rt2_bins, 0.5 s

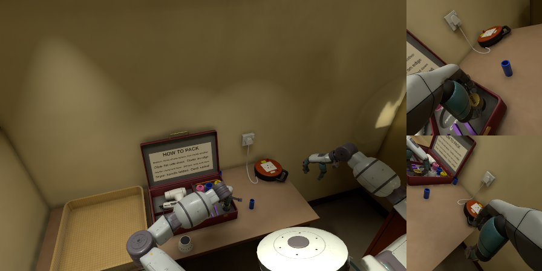R 709 -520 226, 1 0 -100, 90 44 1, 58, tips 22 19 153, 30 97 155, 5 97 155. L 758 -9 83, 0 0 -100, -88 47 0, 34, tips 22 -31 153, 30 -86 154, 5 -85 155. Base. Camera -149 355 1249, 80 -21 -57, -27 -96 -3

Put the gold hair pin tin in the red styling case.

0 128 128 128 128 128 128 131 128 128 128 128 128 128 128 128 128 128 128 119 129 124 128 214 128 128 128 128 128 128 128 128 128 128 128 128
